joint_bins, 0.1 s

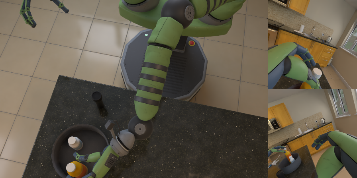R joints 76 -11 5 143 90 68 -92, 379 -451 232, 63 61 -49, 77 -58 27, 118, tips 15 -28 141, 23 110 144, 6 110 144. L joints -45 80 -59 58 135 34 -44, 872 -214 169, 22 -83 -52, -97 -12 -22, 62, tips 15 -1 145, 23 -78 144, 6 -79 144. Torso joints 506. Camera 900 -5 1033, -35 -9 -93, -22 98 -1

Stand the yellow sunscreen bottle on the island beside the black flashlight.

128 128 128 128 128 128 128 255 128 128 128 128 128 128 128 128 128 128 128 128 128 129 128 128 133 128 128 128 128 128 128 128 128 128 128
